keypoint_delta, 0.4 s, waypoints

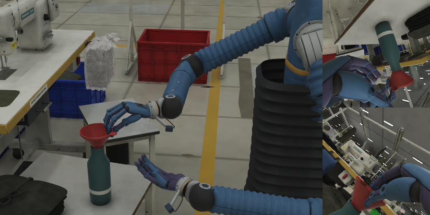R -176 785 1537, -75 60 -27, -55 -80 -26, 4, tips 15 31 144, 23 51 143, 6 51 142, -10 56 138. L -65 828 1411, -73 -60 32, 23 -66 -72, 70, tips 15 1 143, 23 -84 142, 6 -84 142, -10 -84 137. Camera 1578, 0 41 91, 100 0 0

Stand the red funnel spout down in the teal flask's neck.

R525472509516523508485478493t500484500i500516499m500516500r500515499 L500500500502497497499503503t500500500i500500500m500500500r500500500
